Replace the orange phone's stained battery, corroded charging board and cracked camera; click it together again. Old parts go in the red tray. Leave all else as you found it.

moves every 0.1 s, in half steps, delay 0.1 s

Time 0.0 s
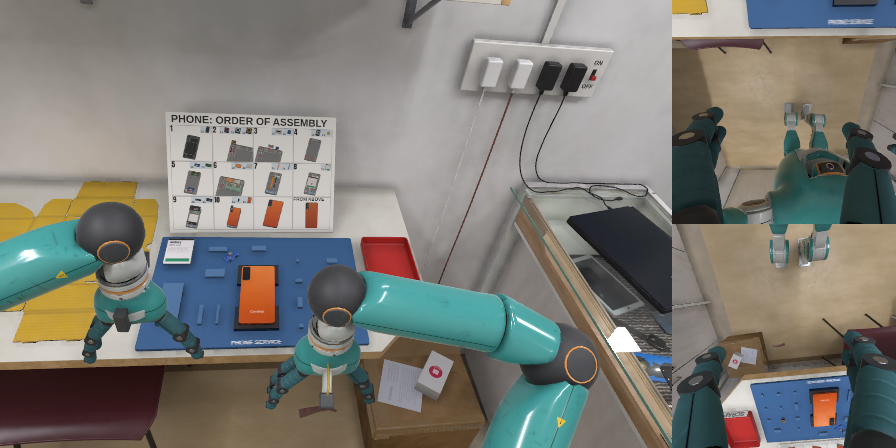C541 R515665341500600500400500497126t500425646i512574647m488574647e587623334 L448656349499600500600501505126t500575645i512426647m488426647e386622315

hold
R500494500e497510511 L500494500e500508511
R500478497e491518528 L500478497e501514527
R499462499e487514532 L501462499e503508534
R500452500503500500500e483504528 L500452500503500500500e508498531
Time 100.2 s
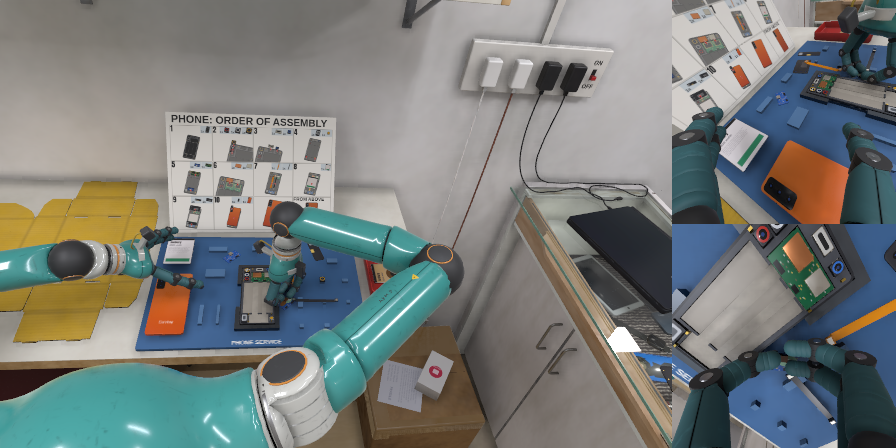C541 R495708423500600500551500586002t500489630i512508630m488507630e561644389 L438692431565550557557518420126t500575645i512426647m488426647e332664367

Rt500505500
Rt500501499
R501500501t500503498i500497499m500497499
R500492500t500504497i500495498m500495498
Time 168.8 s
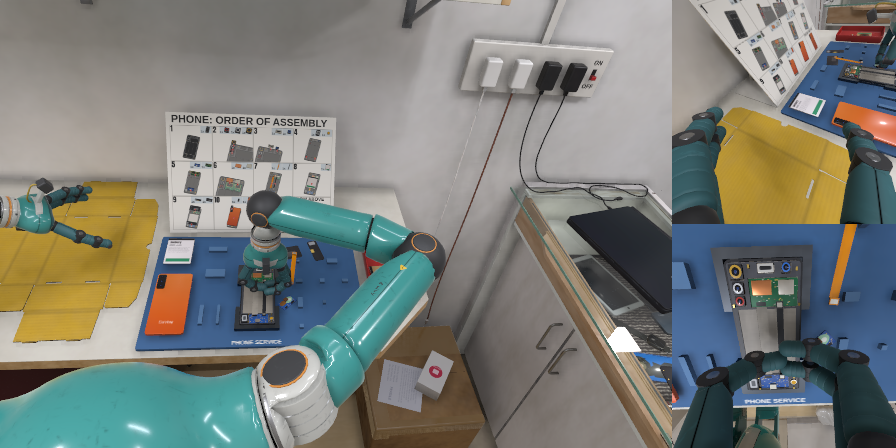C541 R485701421502600500599498512000t500494629i512504630m488503630e554643396 L391674438565551556556518419126t500575645i512426647m488426647e314644341

R506484517500502500500t500496500i500505500m500505500
R517482537500504500500t500490501i500510500m500510500
R530490564500504500500t500490502i500511501m500511501e501494499
R538498584501506499500t500493501e497498503
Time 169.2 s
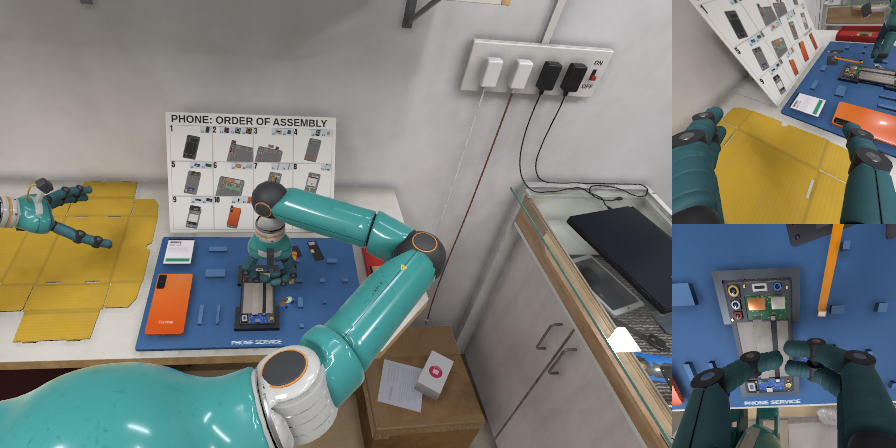C541 R489698429502600500599499510008t500486630i512512630m488512630e554642395 L391674438565551556556518419126t500575645i512426647m488426647e314645341

R541500592501506499500i500504500m500504500e489500508
R538502584500506500500
R531508571501506499500
R524520552
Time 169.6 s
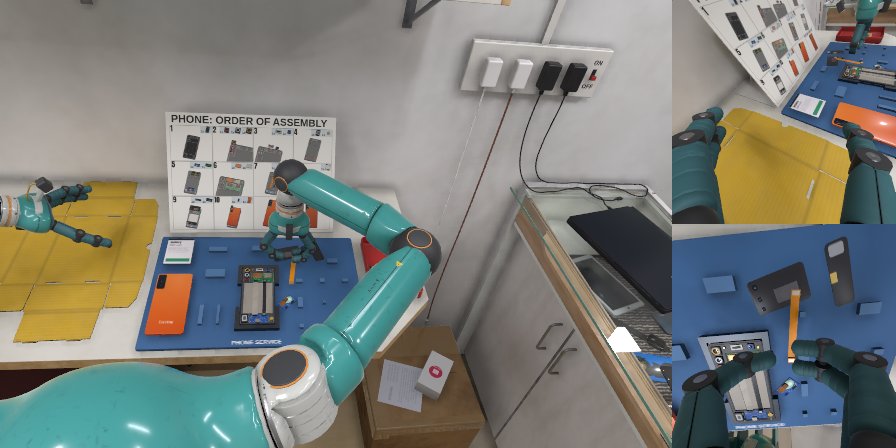C541 R497699447502600499600498505015t500483630i512515630m488515630e551643398 L391674438565551556556518419126t500575645i512426647m488426647e314644341

R515524535
R510522518
R504512507
hold
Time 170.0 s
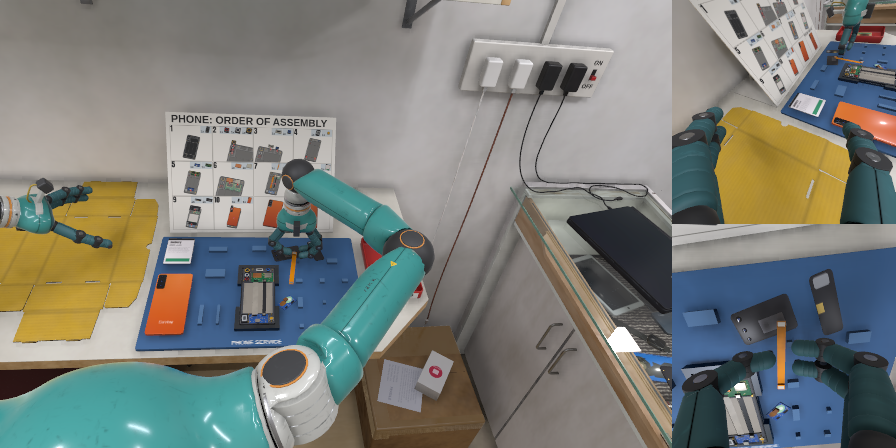C541 R500703452502600500600498505015t500483630i512515630m488515630e550645399 L391674438565551556556518419126t500575645i512426647m488426647e314644341

hold
hold
hold
R499510499
R499522499
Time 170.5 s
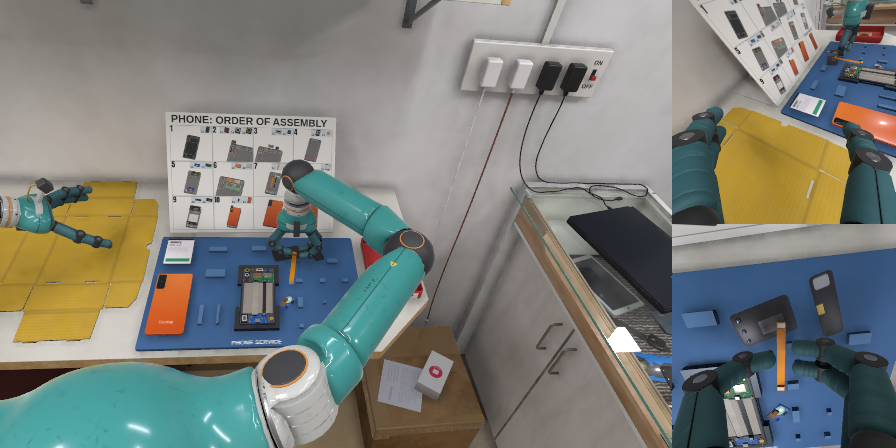C541 R500703452502600500600498505015t500483630i512515630m488515630e550645399 L391674438565551556556518419126t500575645i512426647m488426647e314644341

R500526500499500501500
R500522500
R500516500
R500512500
